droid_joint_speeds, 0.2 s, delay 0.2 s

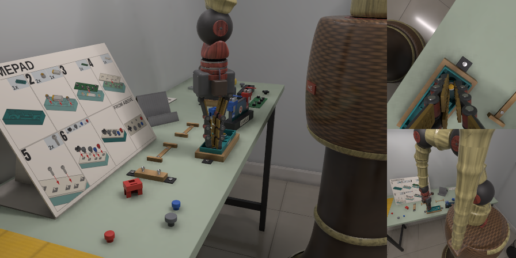R joints -14 30 50 88 1 12 -92, 488 114 43, 0 0 -100, 97 25 0, 8. Torso joints 394. Base. Camera 587 939 382, -6 -94 -35, -100 6 0

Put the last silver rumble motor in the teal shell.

[0.00, 0.07, 0.01, -0.05, 0.00, -0.02, 0.00, 0.95, 0.000, 0.000, 0.000, 0.00]
